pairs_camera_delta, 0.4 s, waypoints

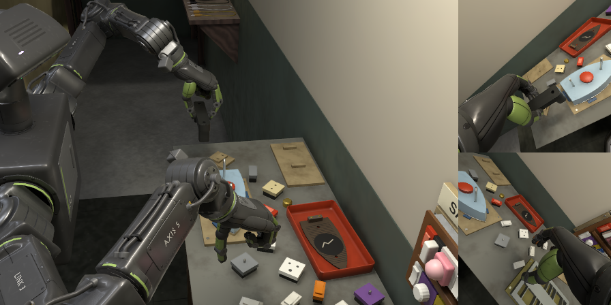R 26 171 886, -3 84 55, 87 -25 42, 68, tips 15 5 125, 24 88 126, 6 88 126, -10 40 66, -21 39 59. L -68 -97 1225, -3 84 55, -99 6 -14, 22, tips 15 -28 124, 24 -66 125, 6 -66 125, -10 -42 56, -22 -42 51. Base. Camera 782, 3 -84 -55

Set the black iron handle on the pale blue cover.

R: position x=+1 y=+1 z=+0 rotation rx=+0.1 ry=+0.0 rz=+0.1 grip=+1 thumb thumb_x=+0 thumb_y=+0 thumb_z=+0 index index_x=+0 index_y=+0 index_z=+0 middle middle_x=+0 middle_y=+1 middle_z=+0 ring ring_x=+0 ring_y=+0 ring_z=+0 little little_x=+0 little_y=+0 little_z=+0 | L: position x=+67 y=+91 z=-109 rotation rx=+0.0 ry=-0.3 rz=-0.3 grip=-15 thumb thumb_x=+2 thumb_y=-20 thumb_z=-6 index index_x=-1 index_y=+9 index_z=-2 middle middle_x=+0 middle_y=+11 middle_z=-4 ring ring_x=+0 ring_y=+0 ring_z=+0 little little_x=+0 little_y=+0 little_z=+0 | base forward=+0 left=+0 turn_left=+0.0
